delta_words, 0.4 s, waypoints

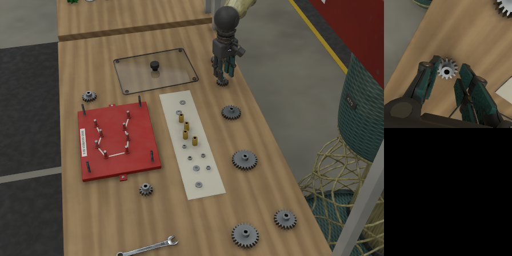R 125 1033 1336, 1 100 -1, -85 0 -53, 36. Base. Camera 1090, 0 71 71, 100 0 0

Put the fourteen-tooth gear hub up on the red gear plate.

R left 2 down 25 away 5 tipaway 0 B500500500
